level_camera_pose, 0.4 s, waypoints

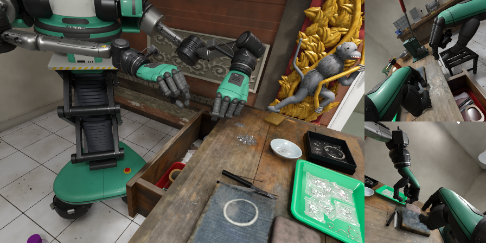R 23 237 466, 56 78 -30, 60 -62 -51, 1, tips 16 33 123, 16 56 124, 6 43 73, -10 40 65, -21 39 59. L 115 283 475, -17 99 -3, 33 8 94, 1, tips 18 -34 106, 18 -57 108, 6 -44 67, -10 -42 60, -21 -40 55. Camera 461, 5 53 84, 100 -8 0
R506559366556578470560438449001t500500500i500500500m500500500r500500500l500500500 L529571369483599497533508594001t500500500i500500500m500500500r500500500l500500500

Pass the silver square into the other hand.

R516561367567568470557427464005t499499501i499506502m500500501r500500501l500499500 L526569362468595500546516588000t499497499i501504498r500500499l500500499
